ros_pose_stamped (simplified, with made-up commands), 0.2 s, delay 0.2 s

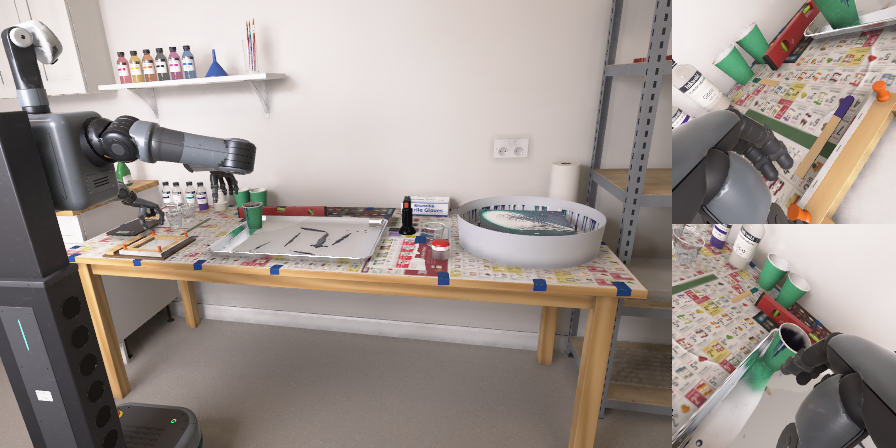R 537 -239 224, 0 2 -100, 100 2 0, 96, tips 17 -13 122, 29 104 124, 6 107 125, -18 107 121. L 630 148 76, 6 -3 -100, -86 51 -6, 49, tips 17 -14 124, 26 -79 124, 6 -79 124, -13 -40 66. Base. Camera -928 -974 603, 93 19 -31, 18 -98 -6
right_pose: {position: {x: 0.5373, y: -0.2393, z: 0.2237}, orientation: {x: -0.701, y: -0.713, z: -0.008, w: 0.009}}
right_gripper: {position: 0.0960}
right_thumb: {thumb_x: 0.0168, thumb_y: -0.0127, thumb_z: 0.1219}
right_index: {index_x: 0.0289, index_y: 0.1041, index_z: 0.1242}
right_middle: {middle_x: 0.0056, middle_y: 0.1071, middle_z: 0.1246}
right_ring: {ring_x: -0.0180, ring_y: 0.1069, ring_z: 0.1211}
left_pose: {position: {x: 0.6299, y: 0.1476, z: 0.0758}, orientation: {x: -0.496, y: 0.868, z: -0.026, w: 0.017}}
left_gripper: {position: 0.0486}
left_thumb: {thumb_x: 0.0168, thumb_y: -0.0142, thumb_z: 0.1235}
left_index: {index_x: 0.0265, index_y: -0.0791, index_z: 0.1243}
left_middle: {middle_x: 0.0056, middle_y: -0.0795, middle_z: 0.1245}
left_ring: {ring_x: -0.0131, ring_y: -0.0399, ring_z: 0.0665}
base: {forward: 0.0000, left: 0.0000, turn_left: 0.000}

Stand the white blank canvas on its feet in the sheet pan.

right_pose: {position: {x: 0.5374, y: -0.2394, z: 0.2235}, orientation: {x: -0.701, y: -0.713, z: -0.008, w: 0.010}}
right_thumb: {thumb_x: 0.0167, thumb_y: -0.0127, thumb_z: 0.1222}
right_index: {index_x: 0.0286, index_y: 0.1055, index_z: 0.1239}
right_middle: {middle_x: 0.0056, middle_y: 0.1070, middle_z: 0.1246}
right_ring: {ring_x: -0.0180, ring_y: 0.1068, ring_z: 0.1211}
left_pose: {position: {x: 0.6257, y: 0.1056, z: 0.0774}, orientation: {x: -0.609, y: 0.793, z: -0.008, w: 0.005}}
left_gripper: {position: 0.0495}
left_thumb: {thumb_x: 0.0170, thumb_y: -0.0144, thumb_z: 0.1236}
left_index: {index_x: 0.0266, index_y: -0.0798, index_z: 0.1241}
left_middle: {middle_x: 0.0056, middle_y: -0.0790, middle_z: 0.1243}
left_ring: {ring_x: -0.0131, ring_y: -0.0399, ring_z: 0.0666}
